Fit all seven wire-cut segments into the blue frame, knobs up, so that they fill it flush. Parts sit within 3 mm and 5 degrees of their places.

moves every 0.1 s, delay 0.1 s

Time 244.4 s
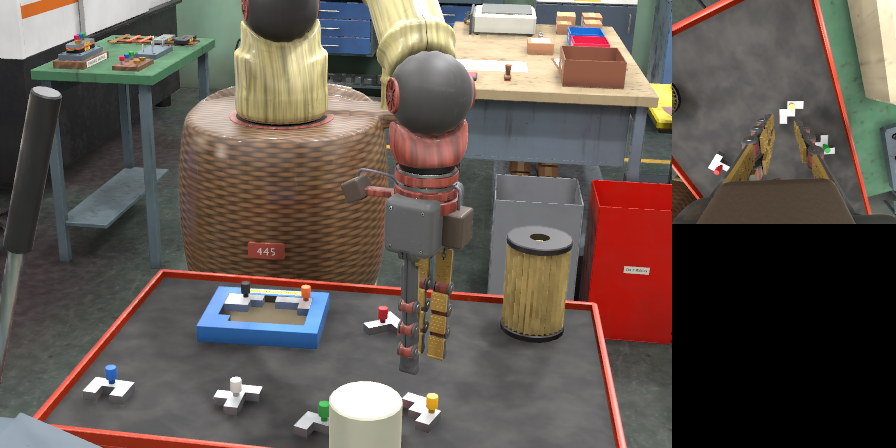C521 R522621475500600501451501413032e500495561

R503508494
hold
R499500502499500500500
hold
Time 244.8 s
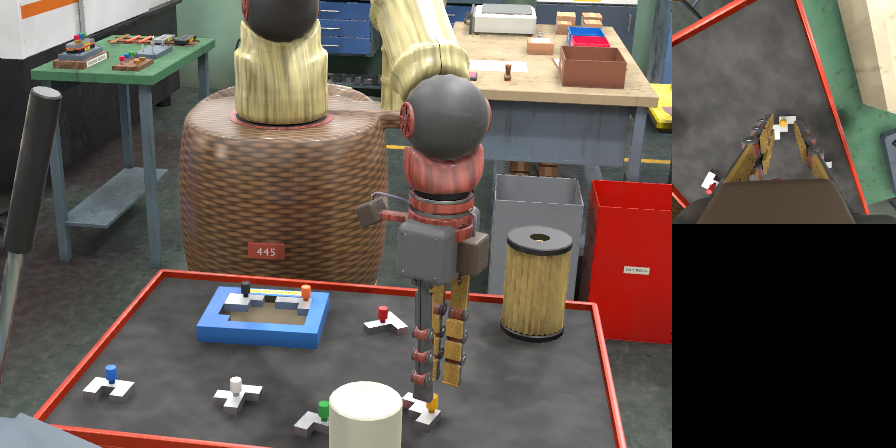C521 R525625470500600501448501414032e501501557

hold
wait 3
R499498502
hold
hold
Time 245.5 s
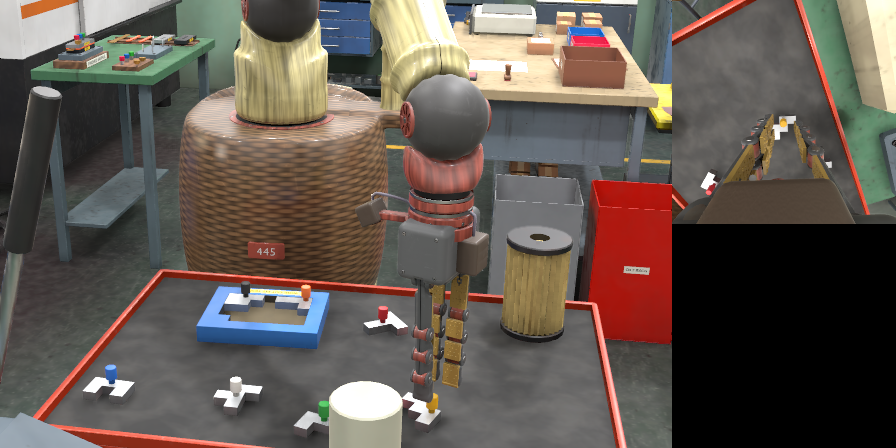C521 R525625470500600500448500414032e502500558

hold
R499501502
R499505502500500500493
R499509502
R500511502
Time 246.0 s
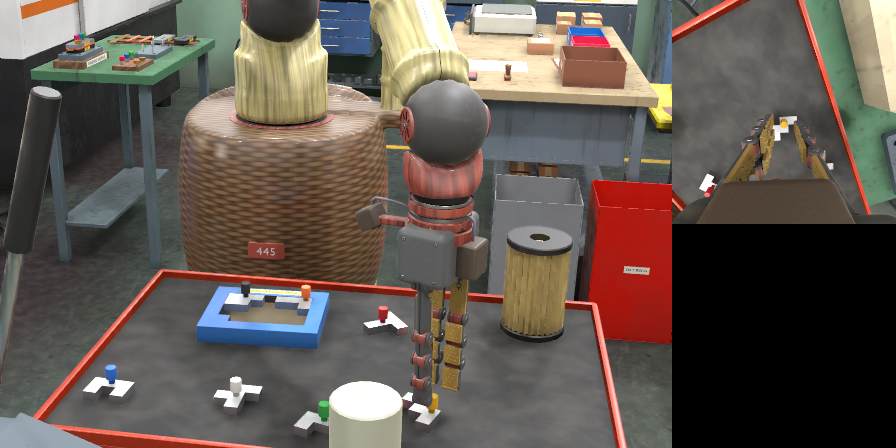C521 R525627470500600500448500414032e502501557

R500508502
R499505502
hold
hold
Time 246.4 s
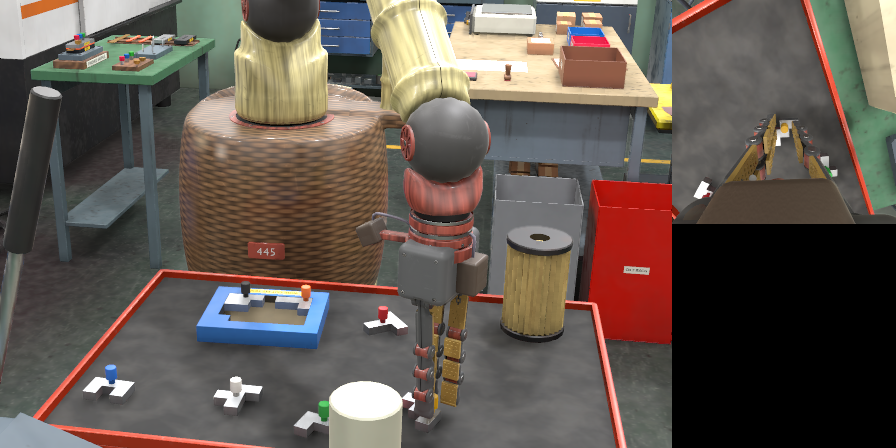C521 R525631471500600500448500414025e502503556

hold
R499498501499500500475
hold
hold
hold
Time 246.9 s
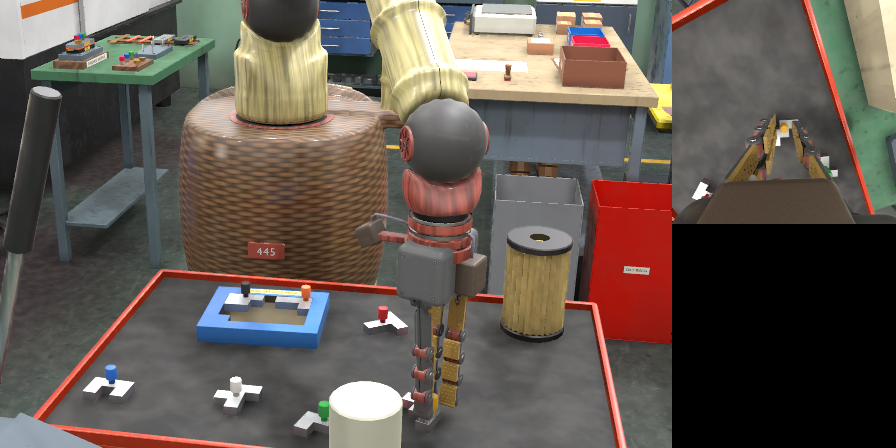C521 R525631471500600500448500414025e502503556

hold
hold
hold
hold
